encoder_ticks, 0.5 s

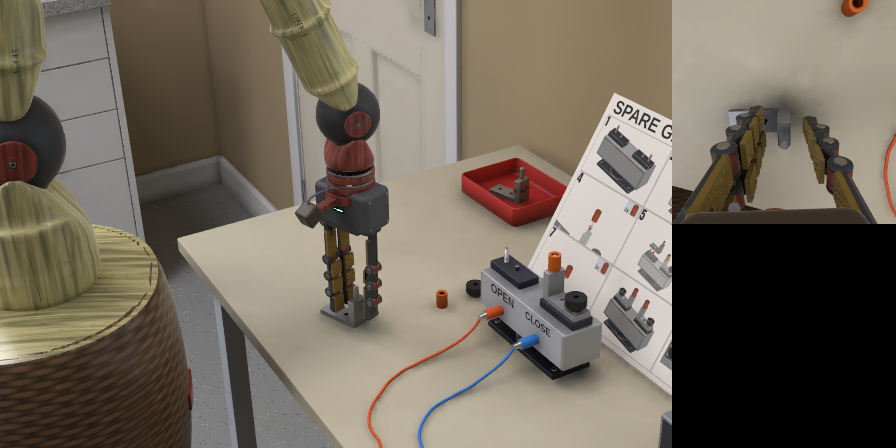R joints -12 6 44 108 0 22 -30, 439 85 41, -1 0 -100, 66 -75 0, 38. Torso joints 245. Base. Camera 308 -1229 871, 7 88 -47, 99 -11 -5
1916,2117,2553,3274,2045,2298,1709,38,245,0,0,2048

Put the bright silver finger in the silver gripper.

1916,2120,2556,3272,2045,2292,1710,6,245,0,0,2048
